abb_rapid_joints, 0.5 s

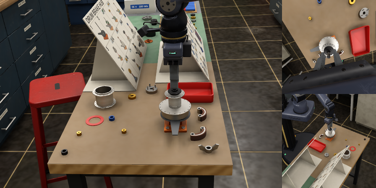R joints 35 34 85 0 61 -15, 436 -269 140, 0 -1 -100, -35 -94 1, 28. Torso joints 518. Camera 682 545 573, -16 -86 -48, -97 22 -7
MoveAbsJ [35.5,34.1,84.6,-0.2,60.8,-15.0], vmax, fine, tool0;
g_MoveTo 27.7;
Set_torso [517.9];

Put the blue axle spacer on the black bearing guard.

MoveAbsJ [34.8,36.4,75.9,-0.2,67.2,-14.3], vmax, fine, tool0;
g_MoveTo 30.7;
